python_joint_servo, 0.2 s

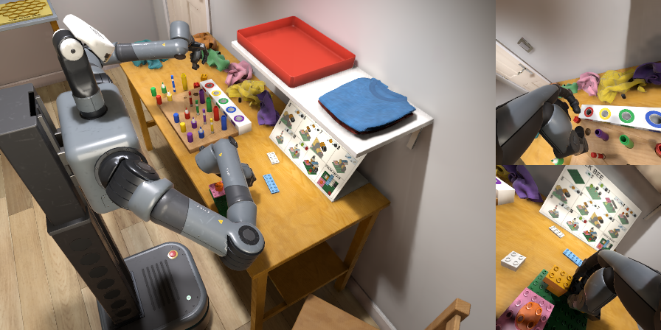R joints 46 56 -61 129 -152 85 -97, 427 -66 75, 2 2 -100, 100 -5 1, 26, tips 17 25 123, 25 68 125, 6 68 125, -14 43 56. L joints -10 82 11 120 49 -83 72, 497 499 234, -1 0 -100, -70 -72 1, 13, tips 17 -26 107, 26 -67 109, 6 -44 75, -13 -40 67. Torso joints 612. Base. Camera 90 -824 1045, 30 62 -72, 90 -43 1
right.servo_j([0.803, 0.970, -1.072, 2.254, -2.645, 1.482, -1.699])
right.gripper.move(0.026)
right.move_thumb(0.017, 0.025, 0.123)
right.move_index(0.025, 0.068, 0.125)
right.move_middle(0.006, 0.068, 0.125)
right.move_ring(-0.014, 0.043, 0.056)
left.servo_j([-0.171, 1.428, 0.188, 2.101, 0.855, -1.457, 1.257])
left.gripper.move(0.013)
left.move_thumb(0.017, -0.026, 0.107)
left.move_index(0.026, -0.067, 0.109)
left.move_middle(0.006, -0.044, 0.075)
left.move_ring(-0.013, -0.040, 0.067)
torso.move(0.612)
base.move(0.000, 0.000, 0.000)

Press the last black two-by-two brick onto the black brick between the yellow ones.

right.servo_j([0.803, 0.970, -1.073, 2.253, -2.645, 1.481, -1.699])
right.gripper.move(0.011)
right.move_thumb(0.018, 0.041, 0.119)
right.move_index(0.024, 0.060, 0.123)
right.move_middle(0.006, 0.060, 0.122)
right.move_ring(-0.013, 0.042, 0.057)
left.move_index(0.025, -0.066, 0.109)
left.move_middle(0.006, -0.044, 0.074)
left.move_ring(-0.013, -0.040, 0.066)
